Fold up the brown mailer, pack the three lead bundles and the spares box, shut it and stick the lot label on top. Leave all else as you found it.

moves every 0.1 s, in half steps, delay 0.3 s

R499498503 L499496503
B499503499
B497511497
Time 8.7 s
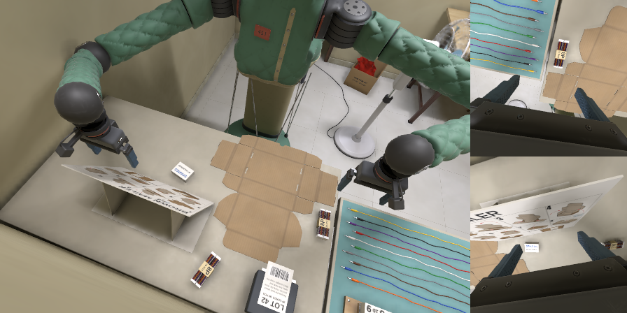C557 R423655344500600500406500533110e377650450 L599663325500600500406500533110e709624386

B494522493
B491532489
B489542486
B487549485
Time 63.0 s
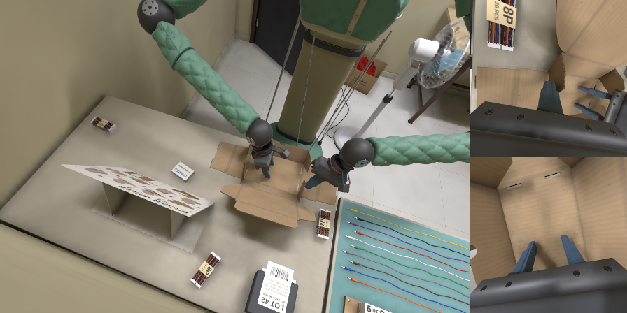C557 R544710369531595491470500404050e442611455 L574698347457590490413461531000e722634368

hold
L547502512508502479510
L595506522517502460540
L620506525517502449540
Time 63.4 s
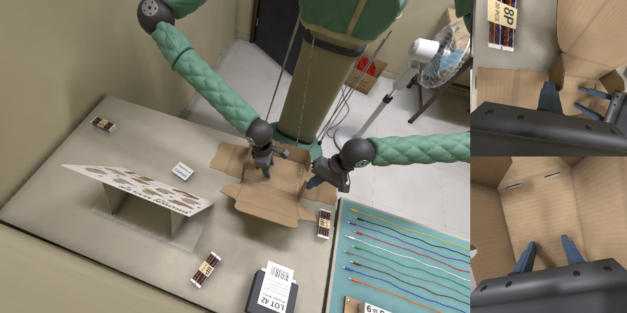C557 R544710369531595491470500404050e442611455 L575698347458590491413462531000e722634368

L611514526511502450537
L577540517506500463500
L540564511503500481500e489512500
L514550507501500493500
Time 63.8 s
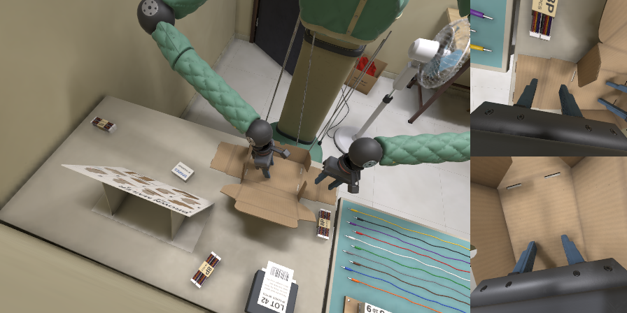C557 R544710369531595491470500404050e442611455 L595700351486599500406487530062e727627366

L505520502
L501502502
hold
hold
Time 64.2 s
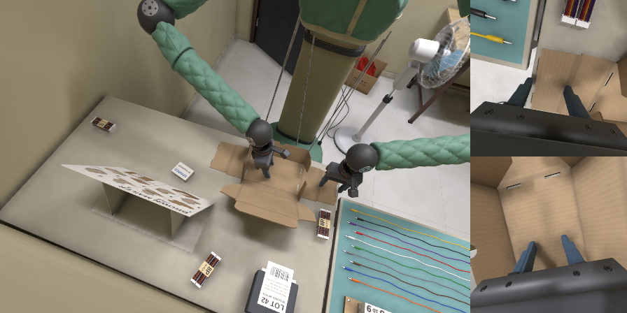C557 R544710369531595491470500404050e442611455 L601710352495600501405494530062e726629367

hold
hold
hold
L497496503
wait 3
L496504502
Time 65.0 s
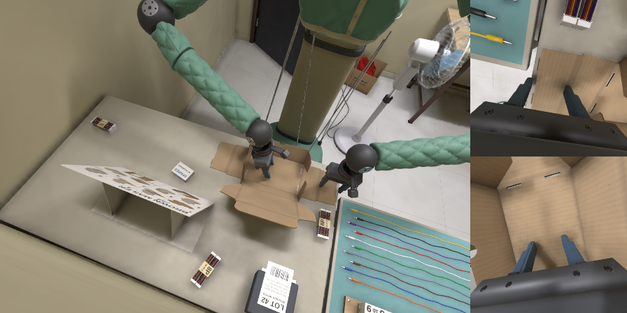C557 R544710369531595491470500404050e442611455 L601710352495600501405494530062e726629367

L495510504
R501514502 L490508507
R503514501 L486504508
R506514499 L484504509
